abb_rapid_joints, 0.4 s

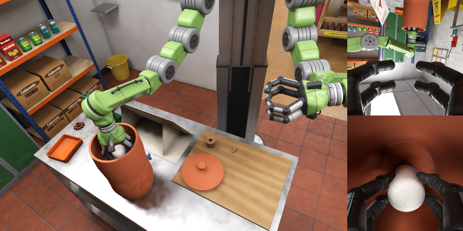R joints 26 45 17 45 49 -133 85, 619 -456 233, 2 -1 -100, 46 -89 2, 32, tips 20 -22 145, 18 26 146, -18 26 146, -18 -23 145. L joints 12 15 43 67 136 -133 -95, 555 44 474, 1 -98 -18, 100 2 -7, 30, tips 18 23 131, 18 -23 131, -18 -23 130, -18 23 131. Torso joints 837. Base. Camera 1069 -49 936, -67 -24 -70, -20 97 -14
T_ROB_R: MoveAbsJ [25.8,44.6,16.9,45.2,49.2,-132.8,85.5], vmax, fine, tool0;
T_ROB_R: g_MoveTo 32.0;
T_ROB_R: Set_thumb [20.5,-21.8,145.3];
T_ROB_R: Set_index [18.4,26.2,146.2];
T_ROB_R: Set_middle [-18.4,26.3,145.6];
T_ROB_R: Set_ring [-18.4,-23.4,145.4];
T_ROB_L: MoveAbsJ [11.5,14.9,42.6,66.8,136.1,-132.6,-94.8], vmax, fine, tool0;
T_ROB_L: g_MoveTo 29.8;
T_ROB_L: Set_thumb [18.0,22.9,130.5];
T_ROB_L: Set_index [18.4,-22.9,130.7];
T_ROB_L: Set_middle [-18.4,-22.7,130.4];
T_ROB_L: Set_ring [-18.4,23.0,130.6];
Set_torso [836.9];
Set_base [0.0,0.0,0.0];

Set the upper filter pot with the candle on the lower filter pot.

T_ROB_R: MoveAbsJ [25.7,44.5,21.5,43.8,53.2,-138.6,89.6], vmax, fine, tool0;
T_ROB_R: g_MoveTo 37.0;
T_ROB_R: Set_thumb [20.7,-24.4,144.9];
T_ROB_R: Set_index [18.4,29.3,145.9];
T_ROB_R: Set_middle [-18.4,29.3,145.3];
T_ROB_R: Set_ring [-18.4,-25.9,145.4];
T_ROB_L: MoveAbsJ [11.5,15.0,42.5,66.7,136.0,-132.5,-94.9], vmax, fine, tool0;
T_ROB_L: g_MoveTo 29.6;
T_ROB_L: Set_thumb [18.0,22.8,131.0];
T_ROB_L: Set_index [18.4,-23.5,131.1];
T_ROB_L: Set_middle [-18.4,-22.8,130.3];
T_ROB_L: Set_ring [-18.4,23.1,130.5];
Set_base [0.0,0.1,0.0];
